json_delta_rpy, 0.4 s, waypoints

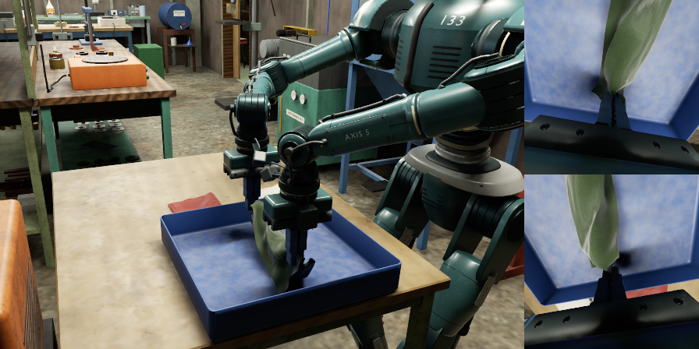R 485 -78 81, -1 0 -100, 100 -5 -1, 3. L 499 131 67, 1 1 -100, -100 8 -1, 3. Base. Camera 891 757 518, -43 -83 -37, -89 45 2

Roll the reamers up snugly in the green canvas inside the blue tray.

{"right": {"position": {"x": 0.7, "y": -0.8, "z": 9.2}, "rotation": {"roll": -0.3, "pitch": 0.0, "yaw": 0.0}, "grip": 0.00}, "left": {"position": {"x": 0.8, "y": 0.6, "z": -1.0}, "rotation": {"roll": 0.1, "pitch": 0.0, "yaw": 0.0}, "grip": 0.00}}
